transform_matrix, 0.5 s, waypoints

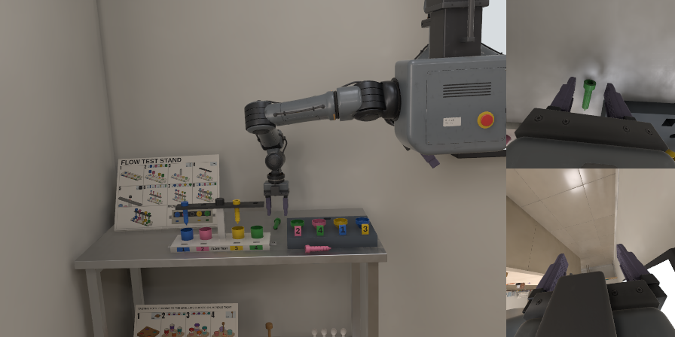R 214 -22 255, -11 -57 -81, 98 -18 0, 94. L 382 515 48, 0 0 -100, -21 -98 0, 54. Camera -1440 618 606, 98 -1 -20, -2 -100 -5
right matrix: 0.148 0.983 -0.110 0.214 0.800 -0.185 -0.571 -0.022 -0.581 -0.003 -0.814 0.255; gripper: 0.094
left matrix: 0.979 -0.205 0.001 0.382 -0.205 -0.979 0.003 0.515 0.001 -0.003 -1.000 0.048; gripper: 0.054

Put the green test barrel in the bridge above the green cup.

right matrix: 0.148 0.983 -0.109 0.214 0.800 -0.184 -0.571 -0.022 -0.582 -0.003 -0.813 0.255
left matrix: 0.981 -0.193 0.006 0.382 -0.193 -0.981 -0.004 0.516 0.007 0.003 -1.000 0.013
